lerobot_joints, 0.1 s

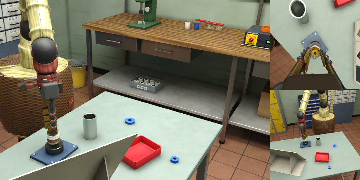R joints 58 18 27 94 0 41 -96, 329 -482 119, 0 -1 -100, 61 -79 1, 37. Torso joints 268. Camera 789 -1364 704, -17 89 -42, 98 19 2
{"j1.pos": 58.3, "j2.pos": 18.1, "j3.pos": 26.5, "j4.pos": 94.0, "j5.pos": 0.1, "j6.pos": 40.7, "j7.pos": -96.1, "grip.pos": 28, "t1.pos": 267.5}

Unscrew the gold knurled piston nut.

{"j1.pos": 58.2, "j2.pos": 18.1, "j3.pos": 26.6, "j4.pos": 93.8, "j5.pos": -0.2, "j6.pos": 40.9, "j7.pos": -67.3, "grip.pos": 28, "t1.pos": 267.5}
